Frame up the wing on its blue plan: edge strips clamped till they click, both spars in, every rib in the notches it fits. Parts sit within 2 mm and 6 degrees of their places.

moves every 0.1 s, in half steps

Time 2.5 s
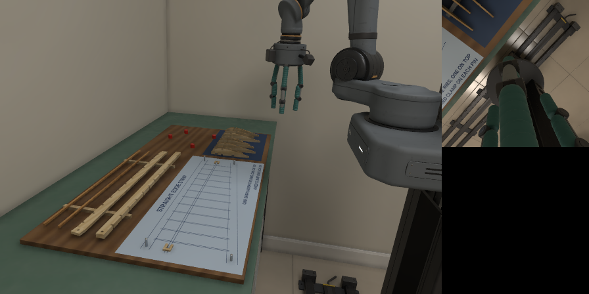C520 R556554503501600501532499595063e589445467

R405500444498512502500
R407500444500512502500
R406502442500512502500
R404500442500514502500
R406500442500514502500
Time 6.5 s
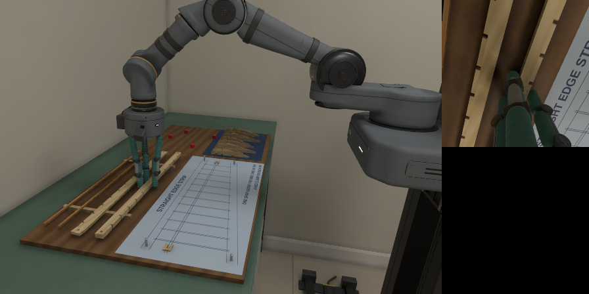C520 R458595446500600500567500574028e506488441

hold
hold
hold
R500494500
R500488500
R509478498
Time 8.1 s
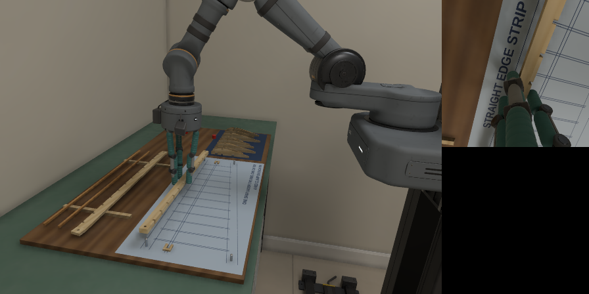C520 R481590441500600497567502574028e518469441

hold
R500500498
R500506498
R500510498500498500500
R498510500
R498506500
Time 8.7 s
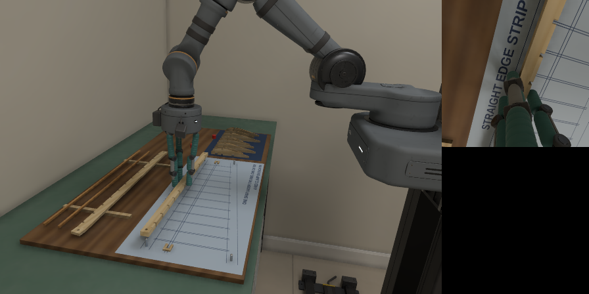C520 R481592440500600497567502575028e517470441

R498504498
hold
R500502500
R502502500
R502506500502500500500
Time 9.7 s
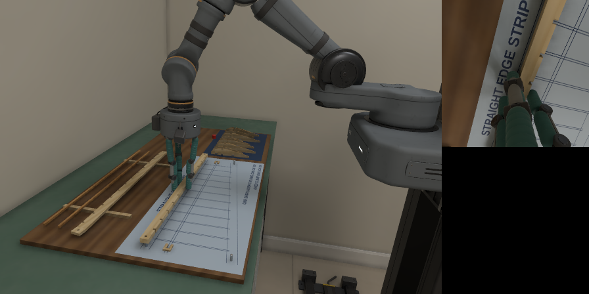C520 R481594440500600500567500575027e516472439

R502504500
R500506500
R500510500
R500510500
R500510500
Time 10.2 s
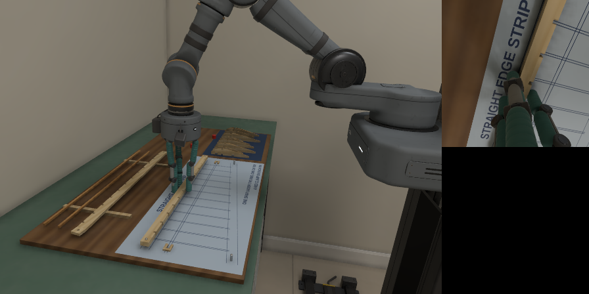C520 R481596440500600500567500575027e515473439

R500512500
R500510500
R500506500
hold
hold
R500500500
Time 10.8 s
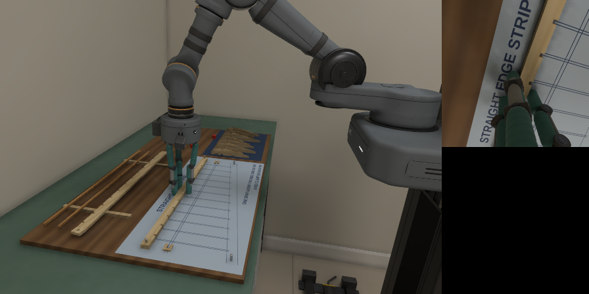C520 R481597440500600500567500575027e514474439

hold
hold
hold
R500500500500500500512
hold
hold
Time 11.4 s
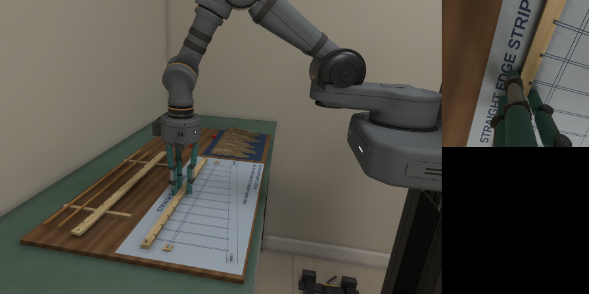C520 R481597440500600500567500575033e514474439

hold
hold
R500494500
R498484502500500500510
R487468502
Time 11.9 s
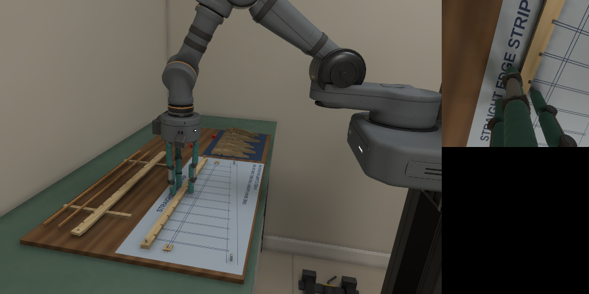C520 R481596440500600500567500575040e515473439

R473458505
R445468507
R418488510
R404500511
R401502512
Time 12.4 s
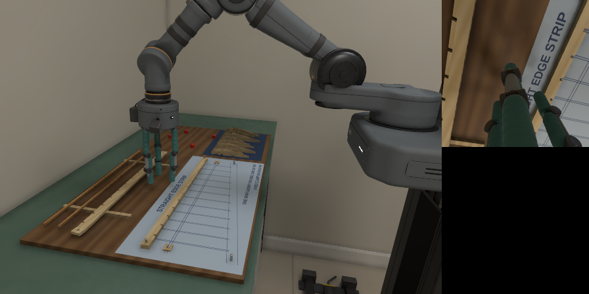C520 R465590443501600500567500575050e510479440

R405500513
R414498511
R433500507
R456500503
R479498502
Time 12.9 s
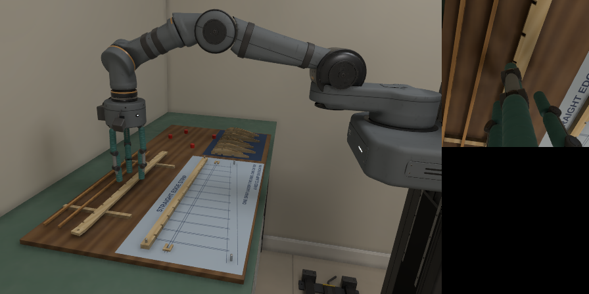C520 R446590445501600500567499575050e501499440

hold
hold
hold
R496512501
R496524501
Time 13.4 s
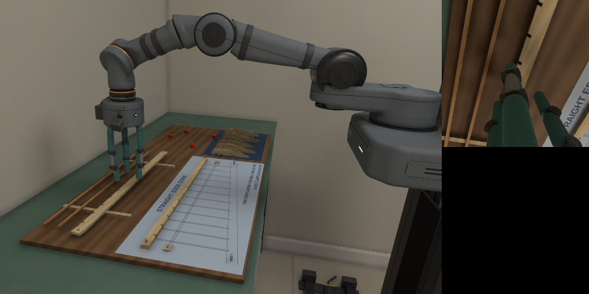C520 R445590446500600500567500574050e501500440

R498528500
R498526498
R500516498
hold
hold
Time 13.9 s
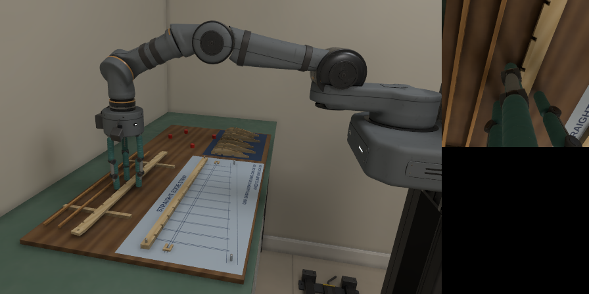C520 R445596445500600500567500575050e500503439

R500500502500500500477
hold
R500500500
hold
hold
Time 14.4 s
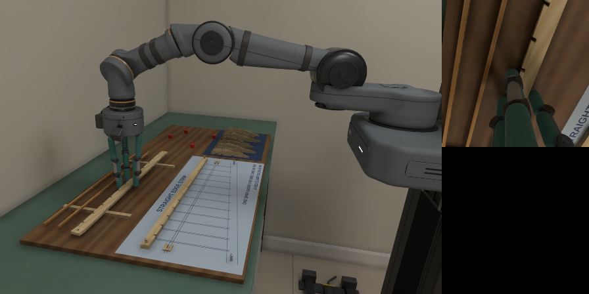C520 R444596446500600500567500574033e500504440

hold
hold
hold
R500498500
R500492500
R502484500
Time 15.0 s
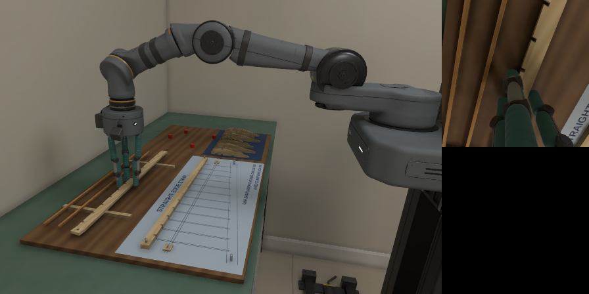C520 R444595445500600500567500575032e500503439

R515472497
R534466493500498500500
R562476488500496500500
R585490483498494500500e544410507
R598500479498494500500
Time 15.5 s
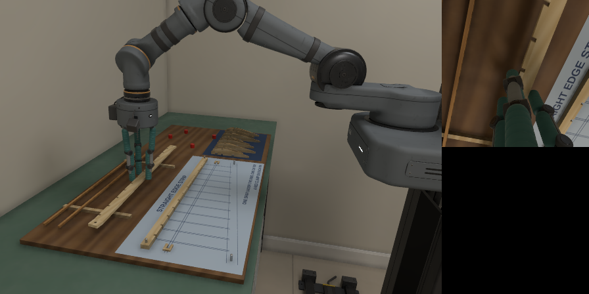C520 R456589443499600500565501576032e507484440

R606502481498494498500
R606502479499494496500
R607502477499494496500
R606502479498494498500
R606502479498494498500
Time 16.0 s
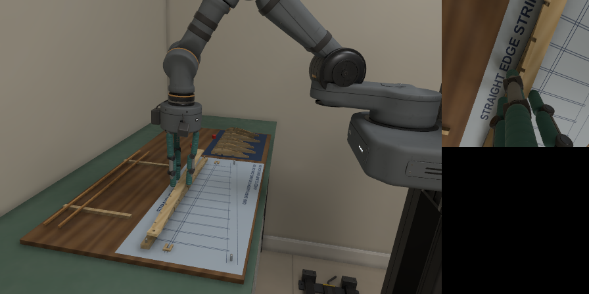C520 R484589437498600499560502580032e520467438

R606502479499492496500
R602500478499492496500
R596500481498494498500
R587502483498496498500e536484495
R562508488498496498500
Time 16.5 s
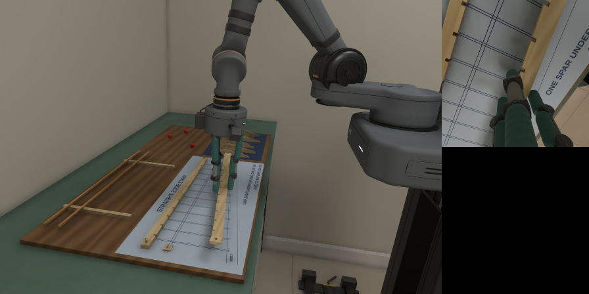C520 R510589431498600498555503583032e531460435

R534514495
R511510496
R502504498
hold
hold
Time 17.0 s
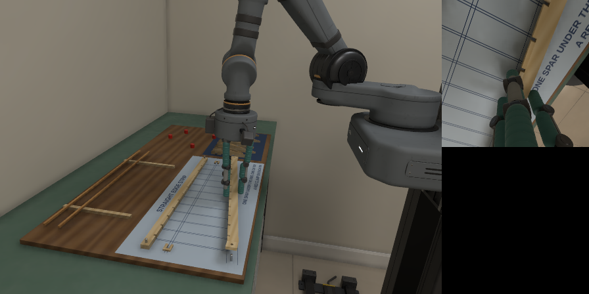C520 R515591430499600497554503584032e531460435

R500502500
R500506500500500498500
R498510502
R498510502
R500506500
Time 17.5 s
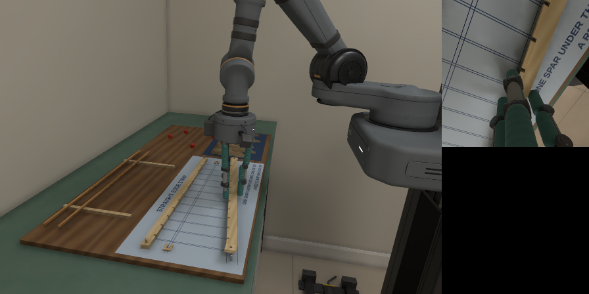C520 R514593430500600498555502584032e529462435

R500504498
hold
R500500502498500500500
R501502504
R502506502500500500500
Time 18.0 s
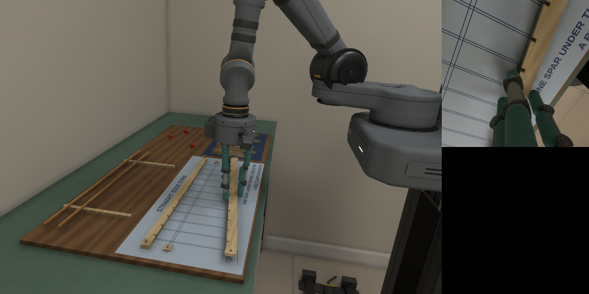C520 R515594430500600497554502584032e529463435

R500508500502500500500
R498508498504500499500e492506488
R498500500498500500500e501498504
Re500500508
Re501502506
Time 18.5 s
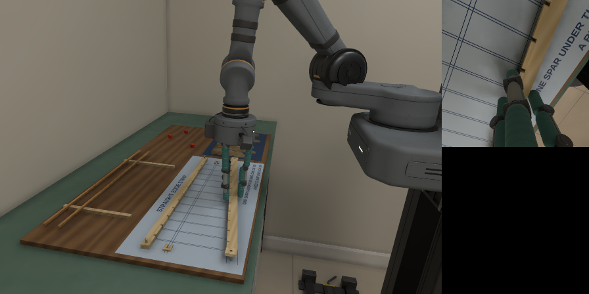C520 R515594431500600498554502584032e528462435

hold
hold
hold
hold
R498502498502500500500e494502491
R496504497504500501500e489502483
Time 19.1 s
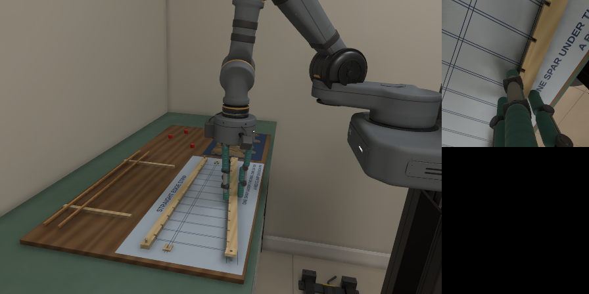C520 R514594430500600498554502584032e528462434

R499504496e491502486
R503504496504500501500e498502489
R504504501e501502496
R504504503e504504503
Re503504505
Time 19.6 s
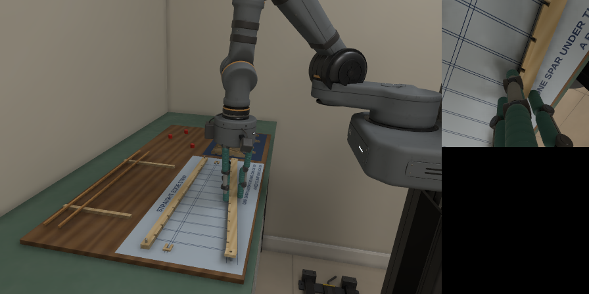C520 R514594430500600500554500584032e528463433

R501500504
R497500504
hold
R495500503e507504506
R496500501500500500500
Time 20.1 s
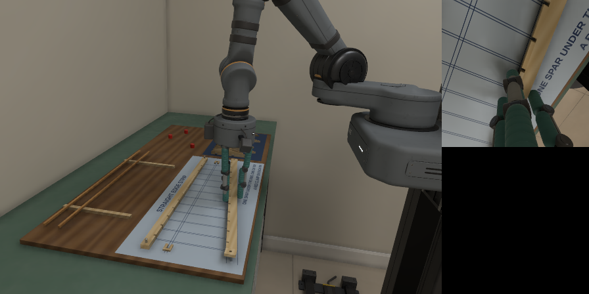C520 R514594430500600500555500584032e529463434

R498500500
R500502498
R502502500
R502504502
R502508502
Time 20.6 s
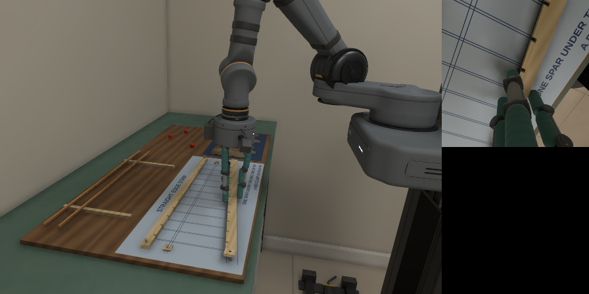C520 R514595430500600499555501584032e529464434

R502512502
R502512500
R500500500500500500500
hold
hold
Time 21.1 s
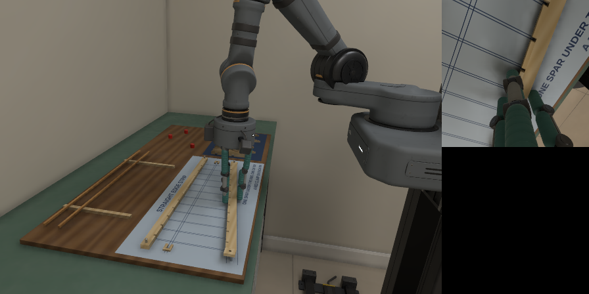C520 R514596430500600499555501584032e529464434

hold
hold
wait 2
R500502500502500500500
R498504498
hold
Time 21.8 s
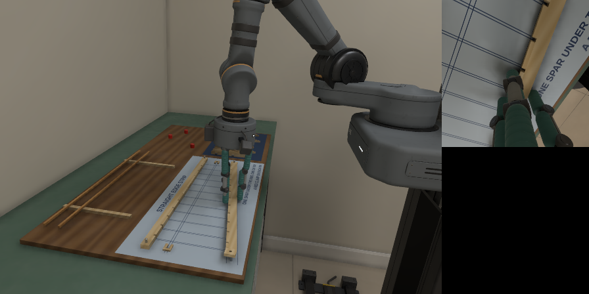C520 R514596430500600500555500584032e528464433

R502504498e502506498
R504504499e508506502
R506504501
R505506503
R501504504
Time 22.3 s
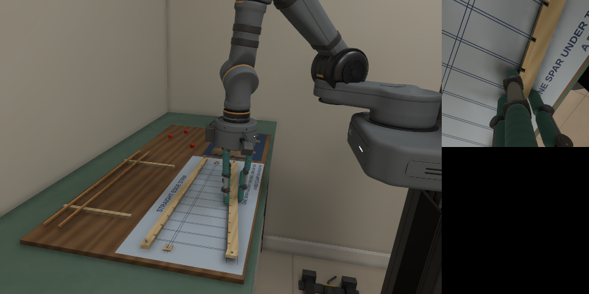C520 R515596430499600500554500584032e529465434

R497502505
R495502505
R493502503
hold
R494502501
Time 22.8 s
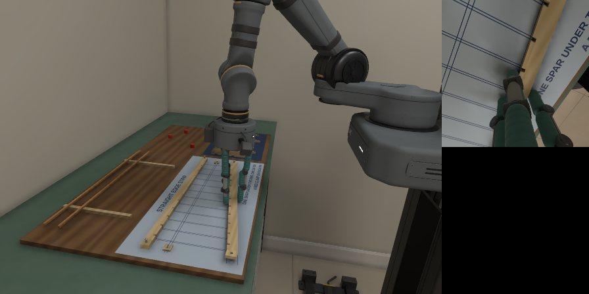C520 R515596430501600500554500584032e529465434

R494502499
R496504499
R498504502
R498506502
R498508502
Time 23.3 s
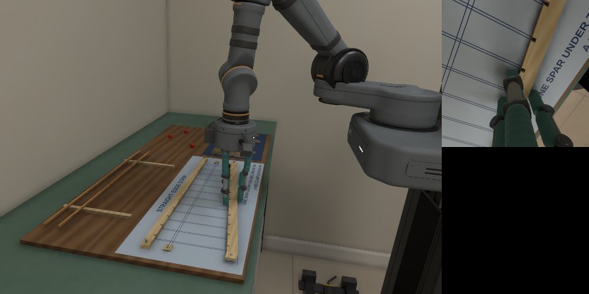C520 R515597430500600500554500584032e528466433

R498508502
hold
hold
R500500500500500500500
hold
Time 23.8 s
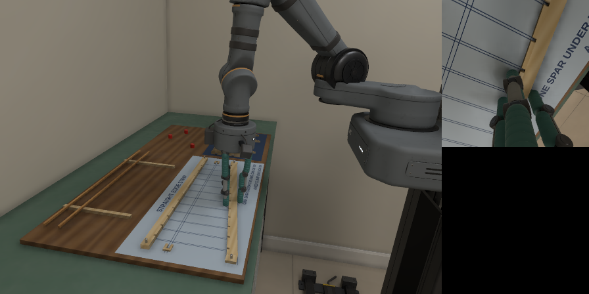C520 R515598430500600500554500584032e528466433

hold
hold
hold
R500500500500500500512
hold
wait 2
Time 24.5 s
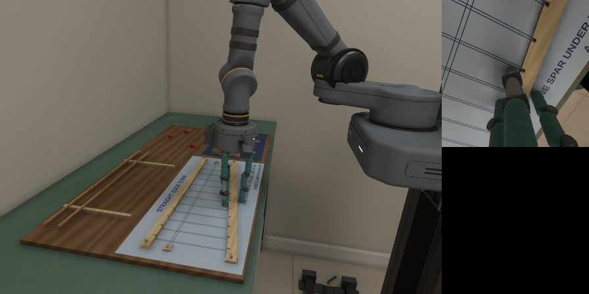C520 R515597430500600500554500584044e528466433

hold
hold
R498496500
R498488500
R497470505500502500494
R495446515500508500500
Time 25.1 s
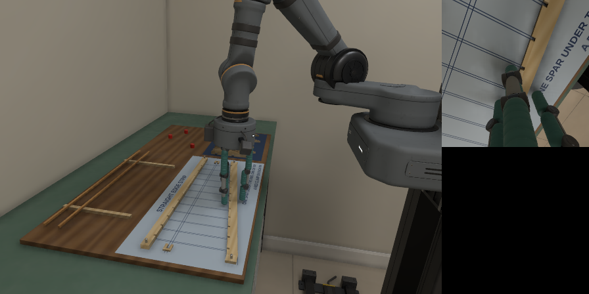C520 R514594430500600500555500584043e530464434

R488444528500518500500
R478466547500526500500
R471488559500534500500
R468498567500538498500
R468500569500540500500
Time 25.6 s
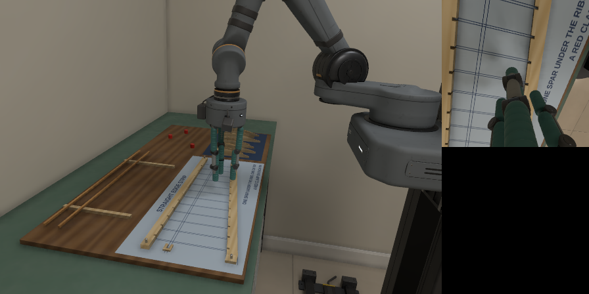C520 R508586443500600500574500567038e535459445

R468500567500540500500
R468500567500540500500
R466500565502538500500
R468500567502538500500
R468500567502538502500
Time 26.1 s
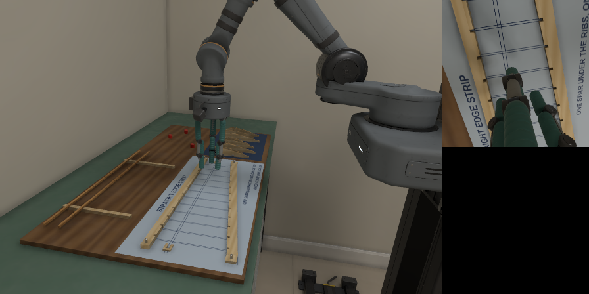C520 R500586461501600500593499536038e532463457

R468500567502538502500
R468500567502538500500
R468500567502538500500
R466500567502540502500
R469500563502538502500
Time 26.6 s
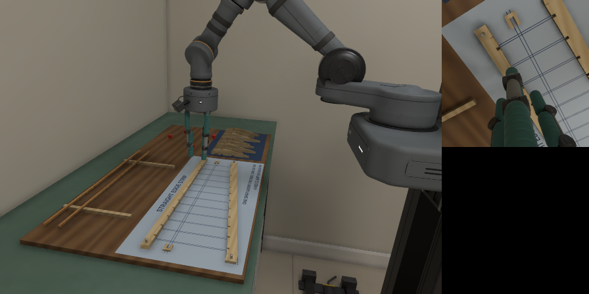C520 R491586480500600500600500499038e529468467

R472500558500532500500
R479504543500524500500
R487514526502516500500
R494516511
hold
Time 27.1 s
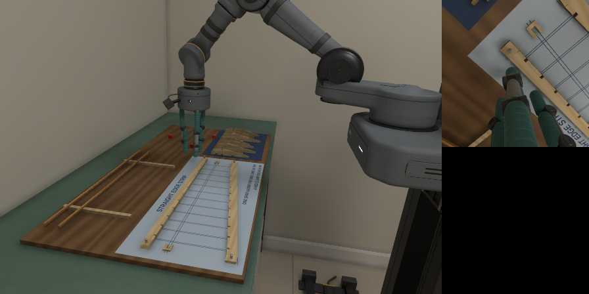C520 R487588490501600500598499479038e526474473

hold
hold
B500497500
R500500500 B500489500
B500477500
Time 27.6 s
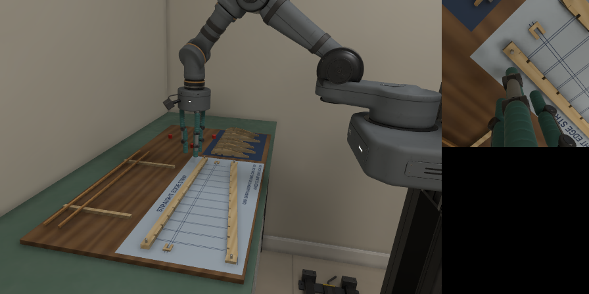C520 R487588491500600501598500480038e526474474

B500464500
B500454500
B500445500
B500440500
B500436500
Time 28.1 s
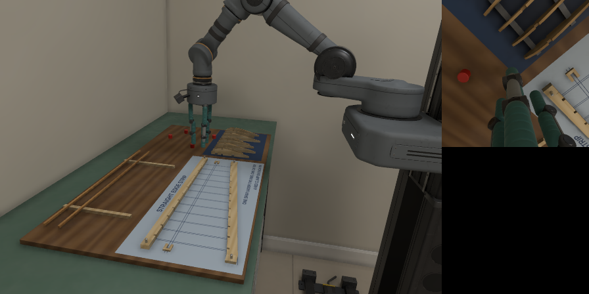C520 R492588516500600501598500480038e531474499

B500435500
B500437501
B500441501
B500447500
B500456500
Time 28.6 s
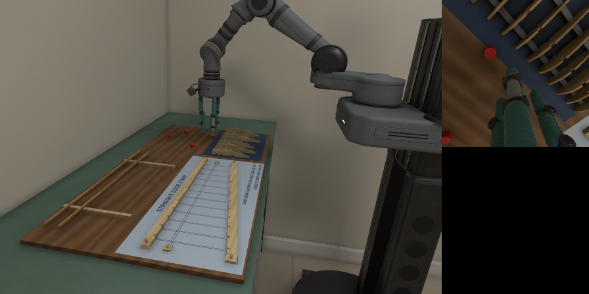C520 R499589549500600500598500480038e538474532

B500467500
B500478500
B500490500
hold
hold
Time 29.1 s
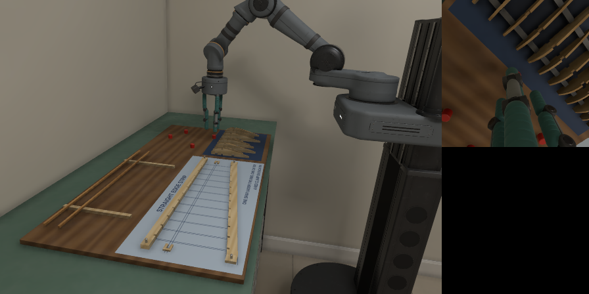C520 R501589559500600500598500480038e541474542

hold
hold
hold
hold
R500500500
hold
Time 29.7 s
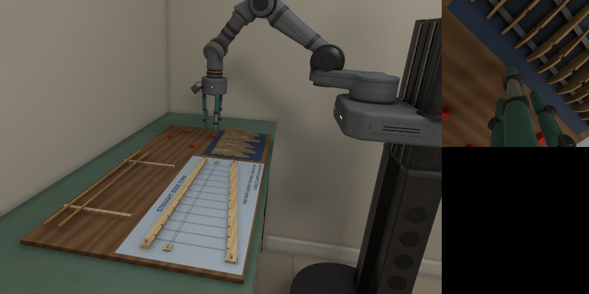C520 R501589559500600500598500480038e541474542

hold
R504516503
R507534504
R507542504
R504536503
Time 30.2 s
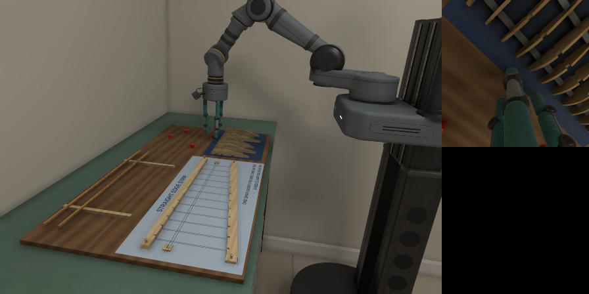C520 R503595559500600500598500480038e539477543

R502522500
hold
R500500500
R500500500500500500470
hold
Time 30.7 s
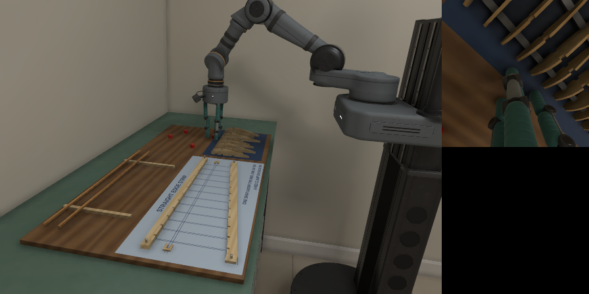C520 R503597559500600500598500480035e538479544

hold
hold
hold
hold
hold
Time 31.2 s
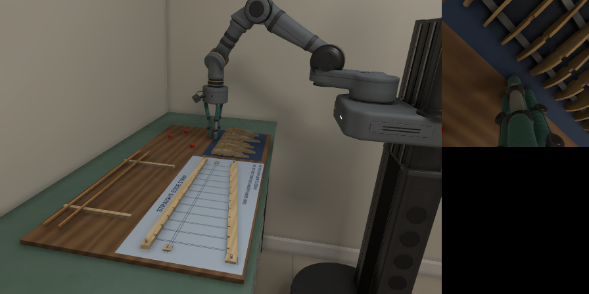C520 R503597559500600500598500480015e538479544

hold
R500498500
R500494500
R500484498
R502462492500496500500
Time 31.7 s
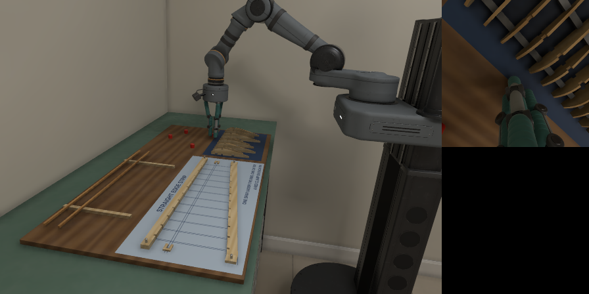C520 R503595559500600500598500480014e539477543

R504444478500490500500
R512454453500480500500
R518474432500472498500
R520490420500466498500
R521498417498462498500
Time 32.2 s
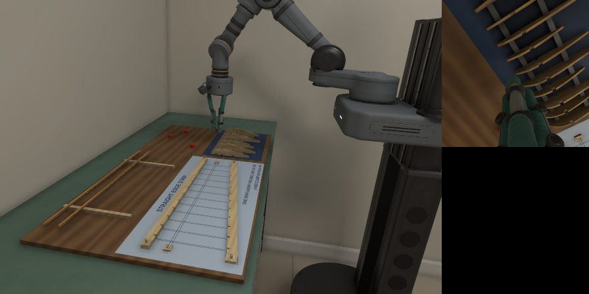C520 R506586543500600501600500504014e543467534

R524500415498462500500
R523500417498462500500
R522500415500462500500
R522500415500462498500
R522500415498462498500
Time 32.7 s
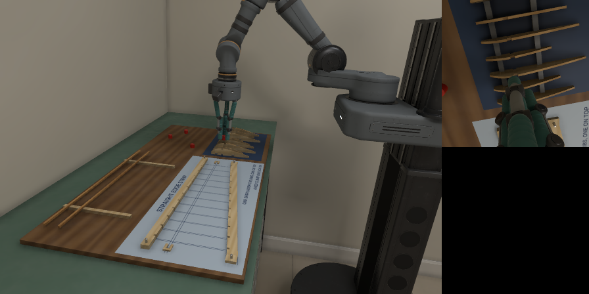C520 R512586520500600501592500539014e544463519

R524500415498462500500
R522500415498462500500
R522500415500464500500
R521504419500464500500
R519508428498468500500
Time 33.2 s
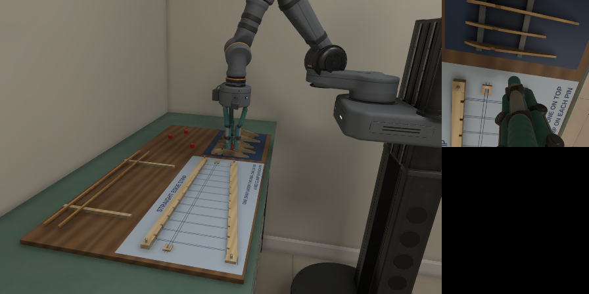C520 R518586498499600501573500569014e545460504

R514522450498478498500
R508536473498488500500
R502530488498494500500
R500512498
hold
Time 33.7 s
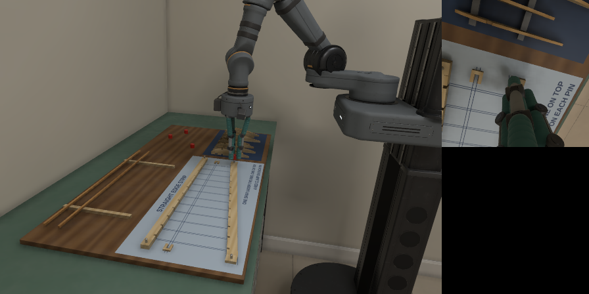C520 R519592492500600500567500575014e542464498

R500500500
hold
hold
R502502500
R502504500
R502506500
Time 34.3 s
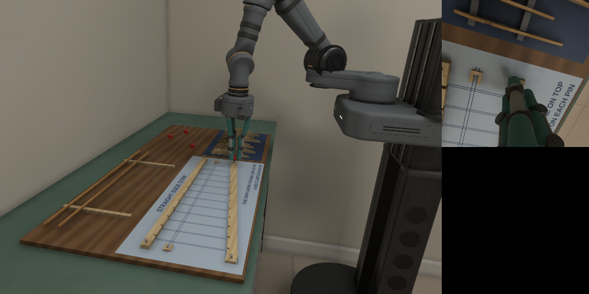C520 R520593492500600500567500575014e541464498

R502506500
R500508500
R500508500
hold
hold
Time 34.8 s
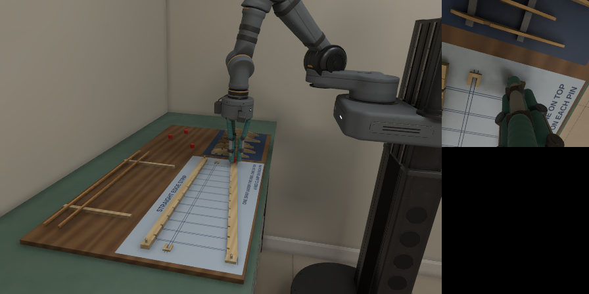C520 R520594492500600500567500575014e540465498

hold
R500504500
R500510500
R500512500502500500500
R500512500
R500518500
